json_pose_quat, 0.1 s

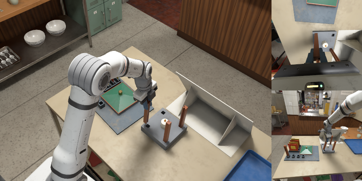R 563 15 225, 6 -14 -99, 100 -6 7, 17. Base. Camera -85 -384 1207, 53 38 -76, 59 -81 1
{"arm": {"position": [0.563, 0.015, 0.225], "rotation": [0.073, 0.729, 0.680, -0.028], "gripper": 0.017}, "base": [0.000, 0.000, 0.000]}

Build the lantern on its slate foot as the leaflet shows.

{"arm": {"position": [0.563, 0.003, 0.224], "rotation": [0.073, 0.755, 0.651, -0.026], "gripper": 0.000}}
